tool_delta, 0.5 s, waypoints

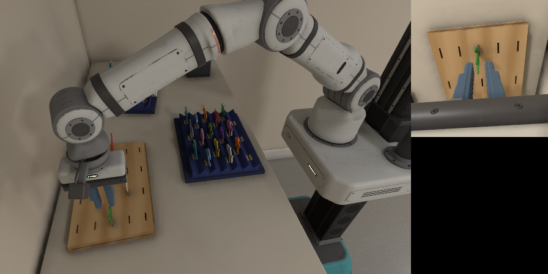R -186 480 336, 0 100 0, -97 0 -24, 16. Base. Camera 590, 4 65 76, 100 -6 0

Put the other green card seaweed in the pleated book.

R500499544500500499500 B500500500
